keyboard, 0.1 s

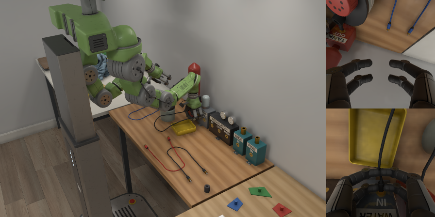R 131 1022 1605, 2 100 1, -54 0 84, 0, tips 19 -5 127, 18 5 128, -18 12 129, -18 -11 129. L -30 866 1802, 50 76 42, -73 11 67, 33, tips 18 24 131, 18 -25 130, -18 -25 131, -18 25 131. Base. Camera 1061, -2 51 86, 100 5 0

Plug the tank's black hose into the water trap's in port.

R> a2 f1 s1
